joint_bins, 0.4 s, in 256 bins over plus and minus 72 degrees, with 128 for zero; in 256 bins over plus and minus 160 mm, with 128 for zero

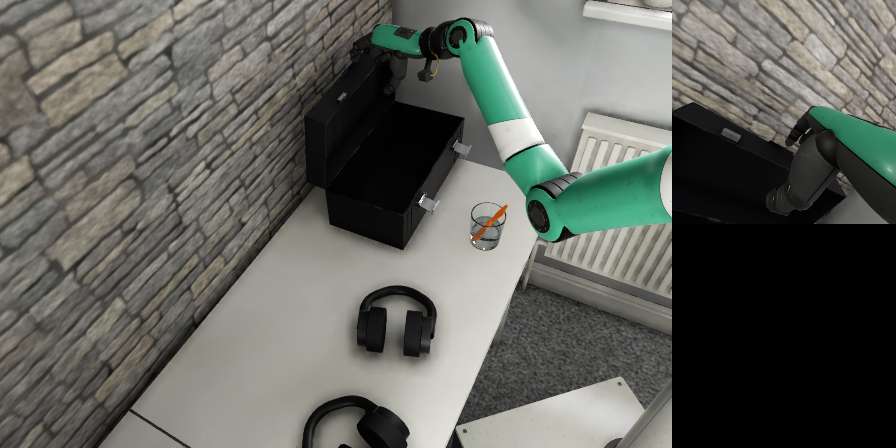R joints 84 32 87 31 -59 -31, 287 -765 350, 28 -43 -86, 51 -69 51, 57, tips 21 5 153, 22 111 154, 9 54 92. Camera 590 283 1035, -11 -67 -74, -96 25 -9

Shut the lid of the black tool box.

125 134 110 133 141 122 123 128 128 128 128 128 128 128 128 128
